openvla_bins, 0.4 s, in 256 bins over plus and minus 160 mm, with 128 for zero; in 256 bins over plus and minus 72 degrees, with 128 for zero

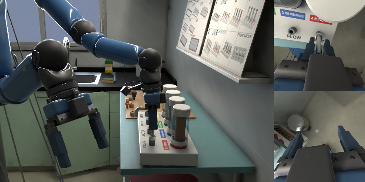R -114 133 541, 34 94 -4, -64 20 -75, 94. L 55 114 858, 7 96 28, 1 28 -96, 27. Base. Camera 486, 2 -96 -28

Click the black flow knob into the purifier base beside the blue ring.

128 128 128 128 128 128 255 129 116 125 128 128 128 72 128 128 128
